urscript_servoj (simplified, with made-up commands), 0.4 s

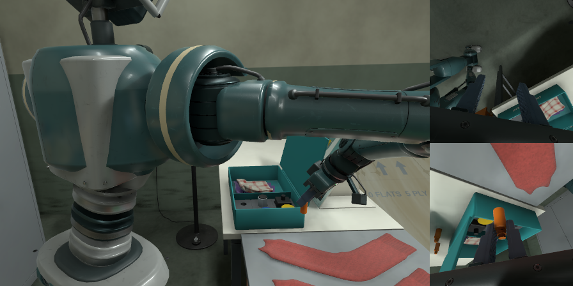R joints 92 76 -116 111 114 -45 -62, 400 -261 943, 11 56 -82, -98 18 -1, 16. L joints 123 69 -106 129 108 -94 -41, 331 267 1125, 0 0 -100, 99 -17 0, 50. Torso joints 465. Base. Camera -284 -481 1309, 77 58 -28, 60 -80 -3
right: servoj([1.6042, 1.3211, -2.0318, 1.9310, 1.9929, -0.7770, -1.0870])
right: rq_move(217)
left: servoj([2.1458, 1.2071, -1.8560, 2.2520, 1.8826, -1.6476, -0.7107])
left: rq_move(139)
set_torso([0.465])
set_base([0.000, 0.000, 0.0000])

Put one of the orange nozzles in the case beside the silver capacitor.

right: servoj([1.6446, 1.1331, -2.0573, 2.0953, 1.6668, -0.6150, -0.4826])
right: rq_move(231)
left: servoj([2.1425, 1.2086, -1.8587, 2.2547, 1.8772, -1.6436, -0.7105])
set_torso([0.467])
set_base([0.000, 0.000, -0.0001])
